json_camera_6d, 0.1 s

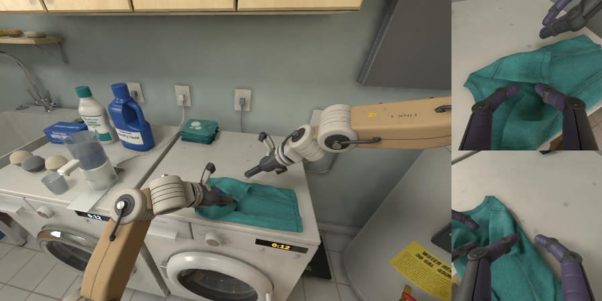R 90 71 611, -44 37 82, 77 -32 56, 24, tips 0 -21 146, 0 20 146. L -9 139 579, 48 19 86, 81 29 -51, 24, tips 0 21 146, 0 -20 147. Base. Head -3 36. Camera 491, 0 -81 -58
{"right": {"position": [0.090, 0.071, 0.611], "rotation": [-0.474, -0.869, 0.145, 0.765, -0.324, 0.556], "gripper": 0.024, "thumb": [0.000, -0.021, 0.146], "index": [0.000, 0.020, 0.146]}, "left": {"position": [-0.009, 0.139, 0.579], "rotation": [0.347, -0.938, 0.019, 0.808, 0.288, -0.514], "gripper": 0.024, "thumb": [0.000, 0.021, 0.146], "index": [0.000, -0.020, 0.147]}, "base": [0.000, 0.000, 0.000], "head": [-0.050, 0.621]}

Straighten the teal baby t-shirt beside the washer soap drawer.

{"right": {"position": [0.090, 0.071, 0.611], "rotation": [-0.473, -0.869, 0.145, 0.765, -0.324, 0.556], "gripper": 0.024, "thumb": [0.000, -0.021, 0.146], "index": [0.000, 0.020, 0.146]}, "left": {"position": [-0.011, 0.147, 0.580], "rotation": [0.347, -0.937, 0.020, 0.808, 0.289, -0.514], "gripper": 0.025, "thumb": [0.000, 0.020, 0.146], "index": [0.000, -0.020, 0.147]}, "base": [0.000, 0.000, 0.000], "head": [-0.050, 0.621]}
